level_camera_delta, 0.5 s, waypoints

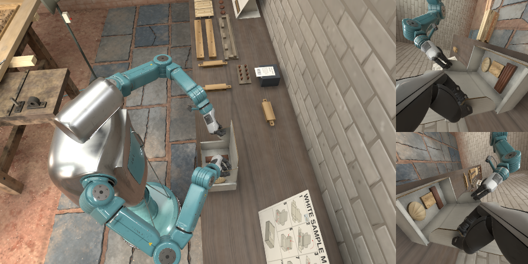R 66 1032 475, 58 82 1, -2 0 100, 0, tips 15 29 124, 20 43 123, 4 43 123. L 54 1033 668, 58 82 5, -9 0 100, 0, tips 15 -28 124, 22 -40 122, 5 -42 123. Base. Camera 2058, -5 83 55, 100 6 0

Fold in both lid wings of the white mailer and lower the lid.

R481514499500499489500t502513496i500493497m500499499 L481514497501499489501t502482495i497505498m500501499 B500500500
